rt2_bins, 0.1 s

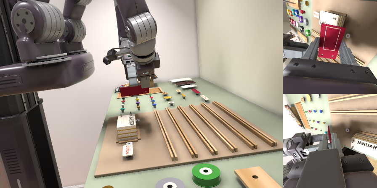R 331 -122 160, 3 70 -72, 1 -72 -70, 14. L 294 -78 134, -2 -71 -70, 2 70 -71, 55. Base. Camera 275 -832 292, 5 97 -23, 99 -9 -12

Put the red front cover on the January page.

0 130 123 127 122 121 137 216 127 126 127 132 134 131 116 128 128 128
